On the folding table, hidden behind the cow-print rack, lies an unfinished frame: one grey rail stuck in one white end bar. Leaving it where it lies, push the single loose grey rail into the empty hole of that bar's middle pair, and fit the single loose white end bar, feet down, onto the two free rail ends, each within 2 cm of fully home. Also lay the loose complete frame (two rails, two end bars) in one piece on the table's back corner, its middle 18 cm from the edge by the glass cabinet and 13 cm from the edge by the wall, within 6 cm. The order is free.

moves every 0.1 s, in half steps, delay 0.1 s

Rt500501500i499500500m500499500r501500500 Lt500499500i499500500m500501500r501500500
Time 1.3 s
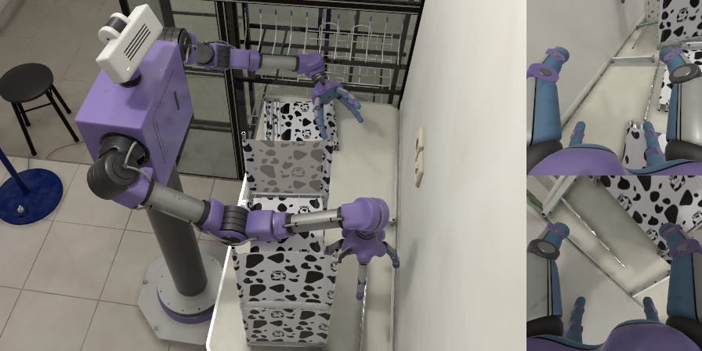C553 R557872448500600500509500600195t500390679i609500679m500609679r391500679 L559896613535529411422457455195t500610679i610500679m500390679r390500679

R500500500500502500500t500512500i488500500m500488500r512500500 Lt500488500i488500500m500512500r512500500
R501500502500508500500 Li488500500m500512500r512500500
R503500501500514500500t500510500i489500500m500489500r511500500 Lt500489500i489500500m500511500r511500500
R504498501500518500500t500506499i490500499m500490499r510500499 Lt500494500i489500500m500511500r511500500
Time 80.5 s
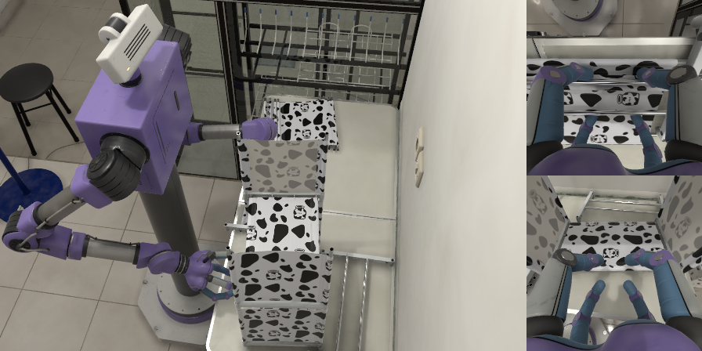C553 R461909452585553496459560431060t500460679i540500679m500540678r460500679 L488928573505600500443503582111t500567679i565502679m499435678r435499678

Li490496499r512505499
hold
hold
L500494500i490495499m504510499r512506498
L500488500
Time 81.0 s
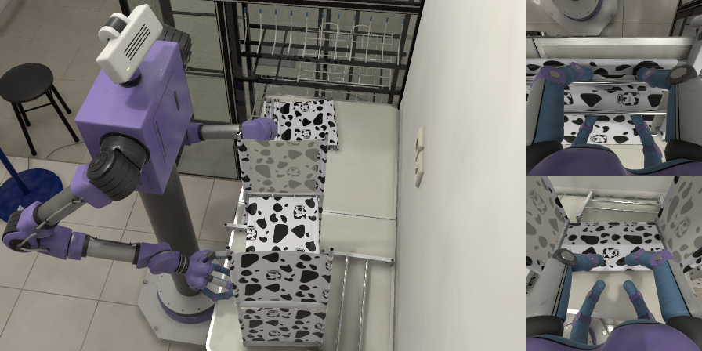C553 R461909452585553496459560431060t500460679i540500679m500540678r460500679 L488928573505600500443503582112t500567679i565502679m499435679r435499679

L500478500
L501470502i490495498r512507498
L501462504
L502460506
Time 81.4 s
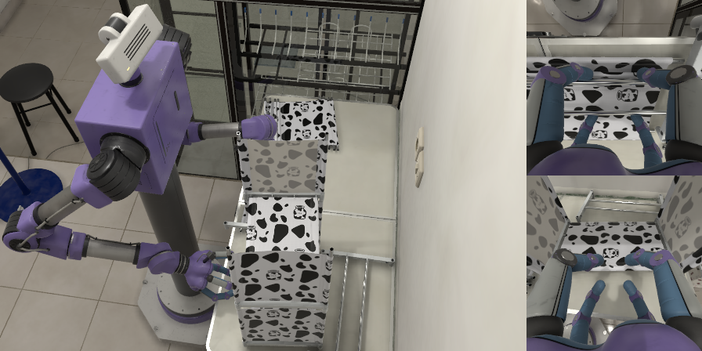C553 R461909452585553496459560431060t500460679i540500679m500540678r460500679 L488924574506600500443503582112t500567679i565502679m499435679r435499679

L503464508
L503474508
L501486504i490494499m505510499r512508498
hold
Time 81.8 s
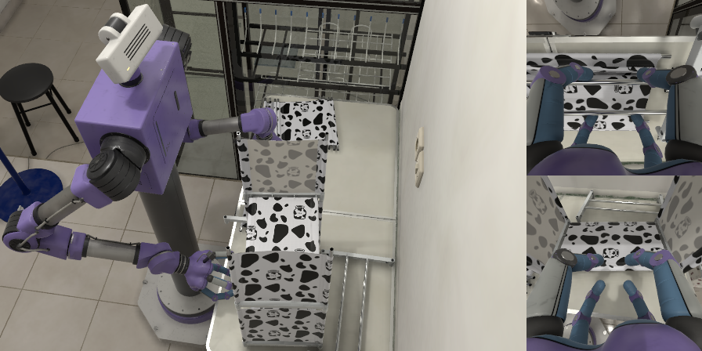C553 R461909452585553496459560431060t500460679i540500679m500540678r460500679 L489917575506600500443504582112t500567679i565502679m499435679r435499679

hold
hold
L515498507
L534494518499500503500
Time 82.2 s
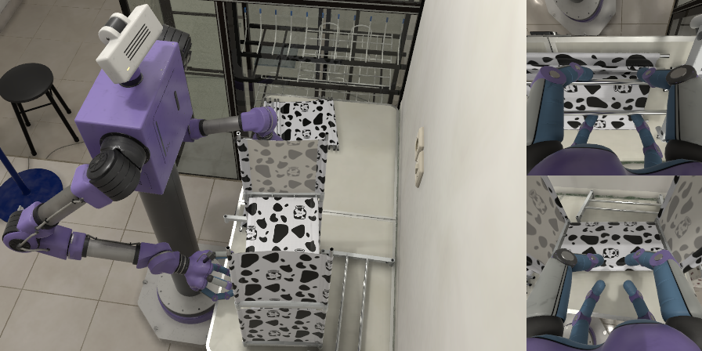C553 R461909452585553496459560431060t500460679i540500679m500540678r460500679 L489916575505600500443503582112t500567679i565502679m499436679r435500679

R500500500 L558488533499500504500
L573484540500502506500
L581484546502502506500t500493499i490494498m506509498
L585486549501502504500
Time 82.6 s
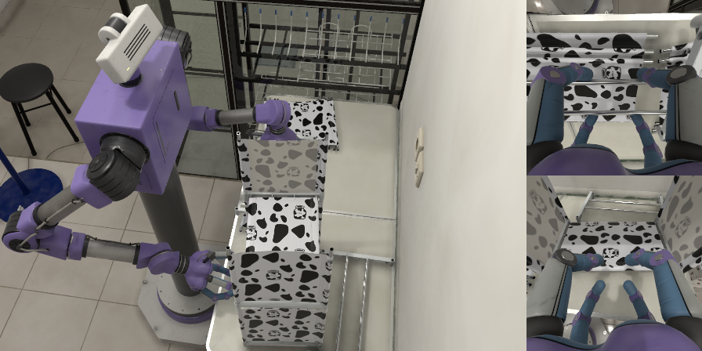C553 R461909452585553496459560431060t500460679i540500679m500540678r460500679 L501914582502600500443501582112t500567679i565502679m499436679r435500679

L586492553501502502500
L589496556
L592498557500502500500
L594498558500504500500
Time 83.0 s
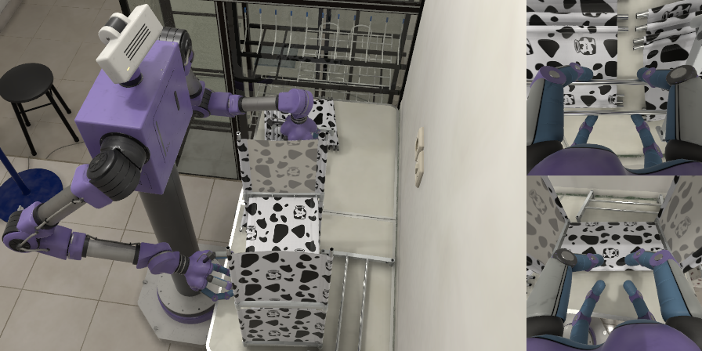C553 R461909452585553496459560431060t500460679i540500679m500540678r460500679 L520913593500600501444499583112t500567679i565502679m499435679r435500679

L594500558
L594502558499502498500
L594502558
L594502558501502497500
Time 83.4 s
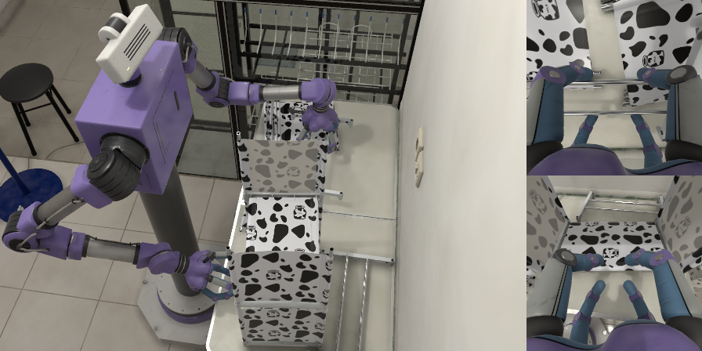C553 R461909452585553496459560431060t500460679i540500679m500540678r460500679 L540913606499600500446499584112t500567679i565502679m499435678r435500679

L592502557501504497500t500492499i490493499m507509499
L592502559
L594502558501502496500
L594502556
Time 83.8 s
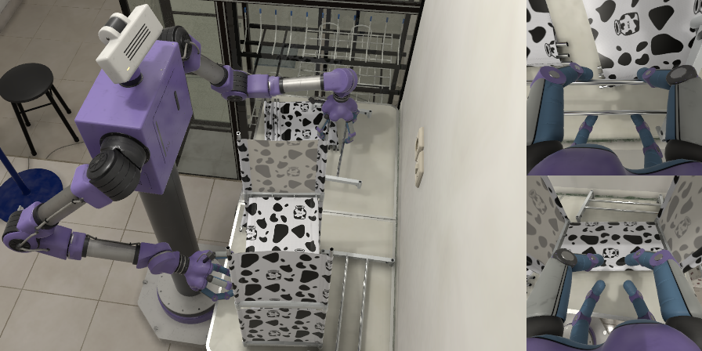C553 R461909452585553496459560431060t500460679i540500679m500540678r460500679 L560913619499600500447499585112t500567679i565502679m499435679r435500679

L589504554501502497500
L582510552501504497500
L569516548
L555522542503502497500
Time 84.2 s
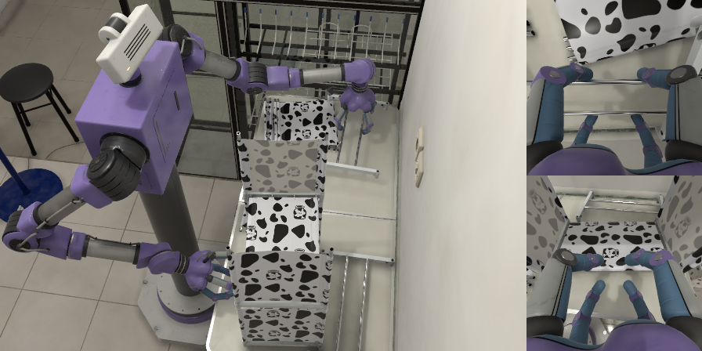C553 R461909452585553496459560431060t500460679i540500679m500540678r460500679 L578915630499600499448500586112t500567679i565502679m499435679r435500679

L541520532
L529516522503502497500
L517508511
Li490493498m508510498
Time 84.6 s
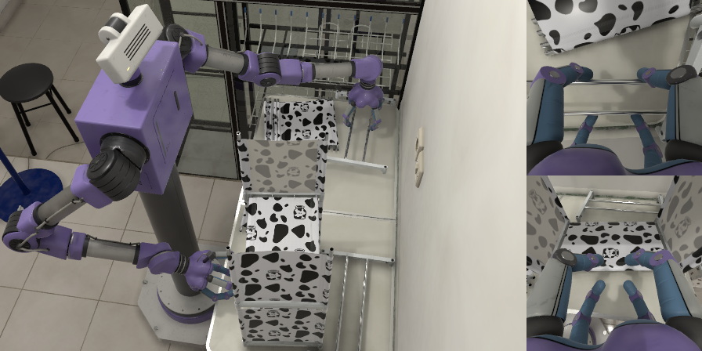C553 R461909452585553496459560431060t500460679i540500679m500540678r460500679 L585918637500600500449500586112t500567679i565502679m499435679r435500679

hold
hold
hold
hold
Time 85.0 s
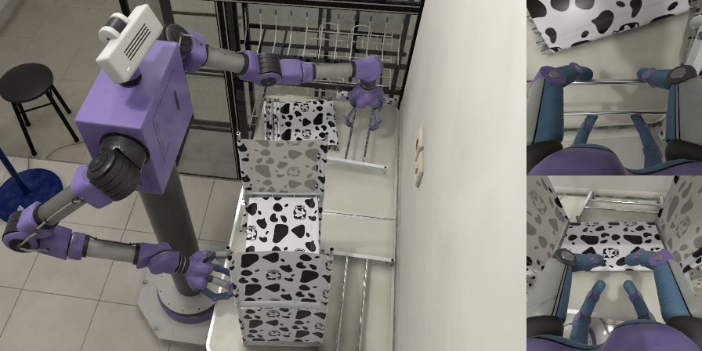C553 R461909452585553496459560431060t500460679i540500679m500540678r460500679 L586918637500600501449500586112t500567679i565502679m500435679r435500679

hold
L500506500
L500512500500498500500
L500518500
L500522500
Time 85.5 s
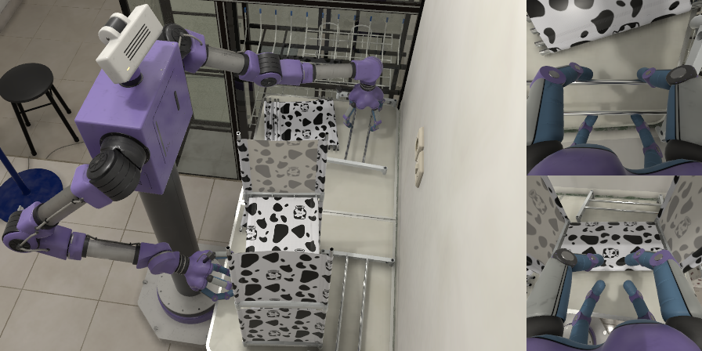C553 R461909452585553496459560431060t500460679i540500679m500540678r460500679 L586920637500600501449500586112t500567679i565502679m500435679r435500679

L500524500
L502522499
L502518499
L500514500
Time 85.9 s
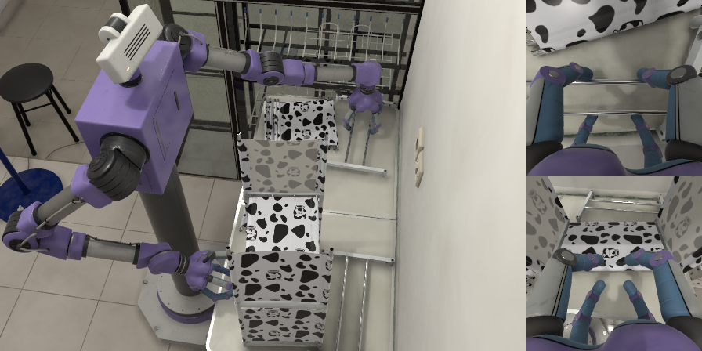C553 R461909452585553496459560431060t500460679i540500679m500540678r460500679 L586924637500600501448500586112t500567679i565502679m500435679r435500679

L500510500i489492499m508509499
L500506500
L502502499
hold
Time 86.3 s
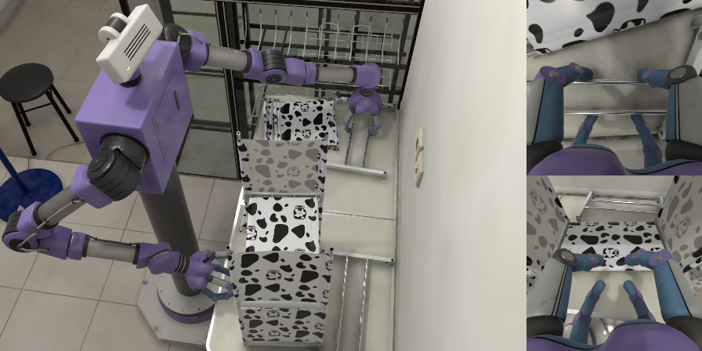C553 R461909452585553496459560431060t500460679i540500679m500540678r460500679 L586927637500600501448500586112t500567679i565501679m500435679r435500679

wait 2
Lt500496499i495496499m504505499r506504499
Lt500501500i500500501m500501500r501500500
Lt500502500i502500500m500498500r498500500
Lt500504500i504499500m501496500r496501500
Lt500510500i512499499m501488500r488501500
Lt500514500i516498499m502483500r484502500
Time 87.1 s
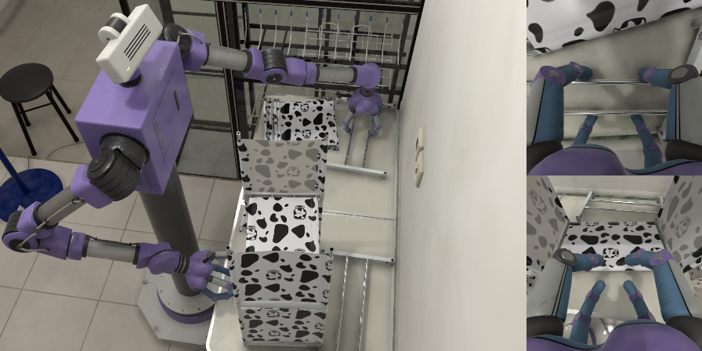C553 R461909452585553496459560431060t500460679i540500679m500540678r460500679 L586927637500600501448500586116t500569679i567502679m499433679r433499679

Lt500509500i511499500m501488500r488501500
Lt500503500i505499500m500495500r495500500
hold
Lm500501500r501500500
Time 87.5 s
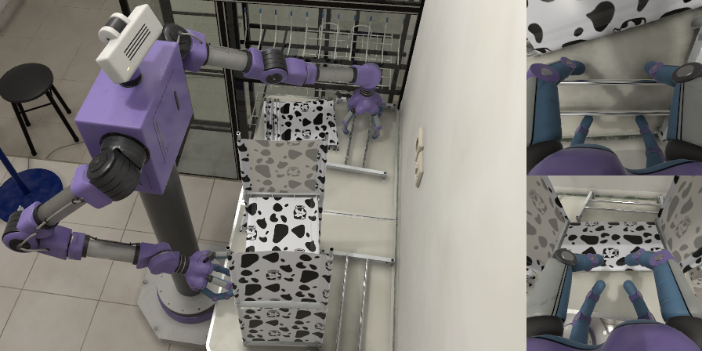C553 R461909452585553496459560431060t500460679i540500679m500540678r460500679 L586927637501600501448500586141t500580679i580500679m500420679r420500679

Lt500499500i499500500
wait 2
L500490500
L500478500
L498464501
L497454499499500498500
L490456497500500494500
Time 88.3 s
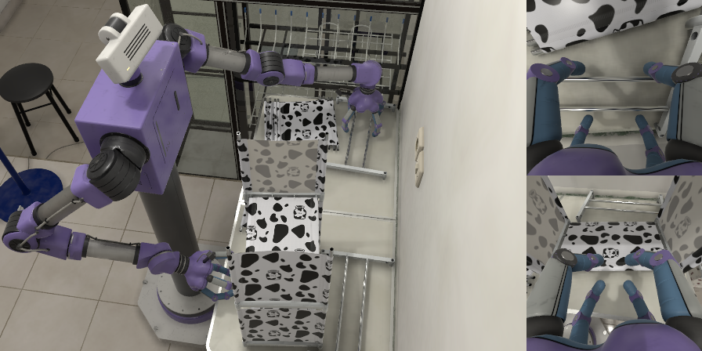C553 R461909452585553496459560431060t500460679i540500679m500540678r460500679 L586923637501600501448500586140t500580679i580500679m500420679r420500679

L483466495499500490500
L478472493498500488500
L478470493499500485500
L473466490498500482500
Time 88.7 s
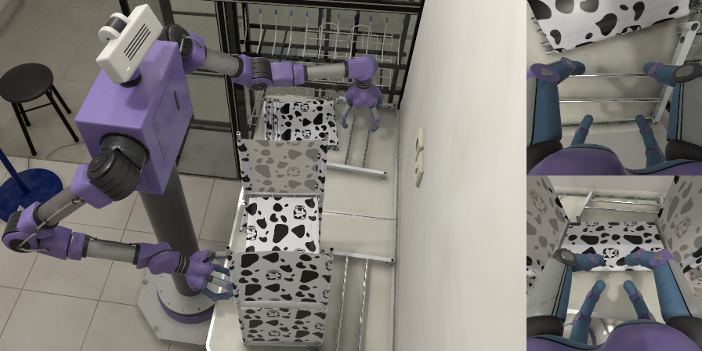C553 R461909452585553496459560431060t500460679i540500679m500540678r460500679 L583914636508600501448503586140t500580679i580500679m500420679r420500679

L466464486497500478500
L461460486497500473500
L459456485498500471500
L456454482498500469500
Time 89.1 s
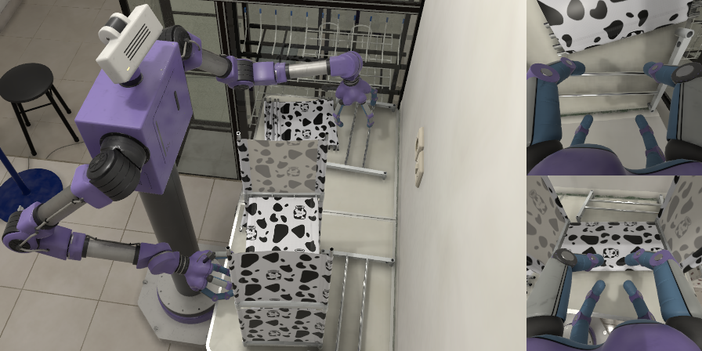C553 R461909452585553496459560431060t500460679i540500679m500540678r460500679 L577907633524597501449512585140t500580679i580500679m500420679r420500679

L454452482496502470500
L458456483497502472500
L468466488497502478500
L480480492497500486500
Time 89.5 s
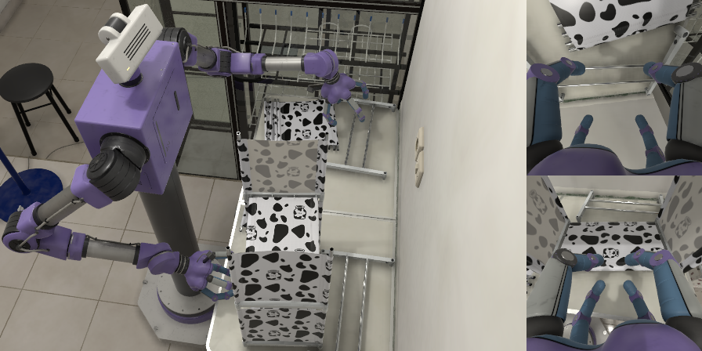C553 R461909452585553496459560431060t500460679i540500679m500540678r460500679 L569896630544590500454523586140t500580679i580500679m500420679r420500679

L492492496498500494500
L500498500
hold
hold
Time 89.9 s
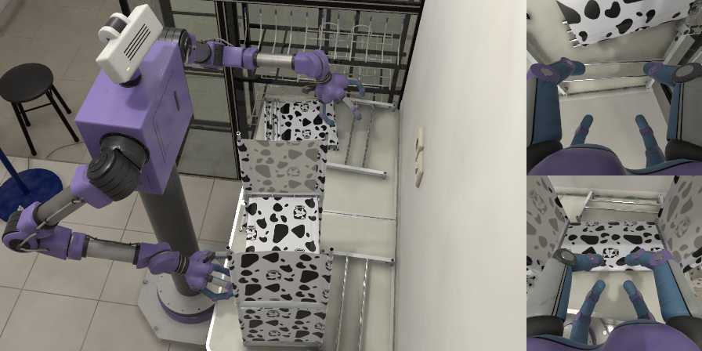C553 R461909452585553496459560431060t500460679i540500679m500540678r460500679 L566894628550587499455527585140t500580679i580500679m500420679r420500679

hold
hold
hold
hold
